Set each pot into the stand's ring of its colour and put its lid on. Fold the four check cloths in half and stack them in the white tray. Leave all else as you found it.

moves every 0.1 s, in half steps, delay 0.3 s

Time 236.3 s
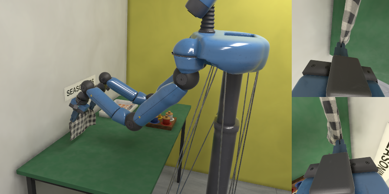C518 R421651653459590513414457528003e518630640 L405651603459590513586543473002e494630561

hold
hold
hold
hold
B500499500
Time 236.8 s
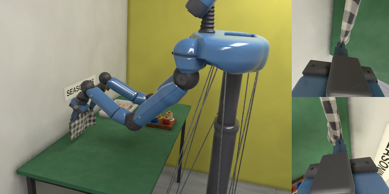C518 R421651653459590513414457528003e518630640 L405651603459590513586543473002e494630561

B500494500
B500487500
R502500502 B500480500
B501473500
B501467500
B501461499
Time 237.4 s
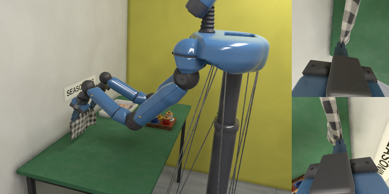C518 R422651655459590513414457527003e519630642 L406651605459590514586543473002e495630563

B500456499
B501451500
B501447500
B501443500
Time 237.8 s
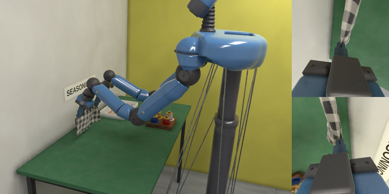C518 R426651671459590513414457528003e523630656 L410651621459590514586543473002e498630577

B501440500
B501438500
B501435499
B501434499
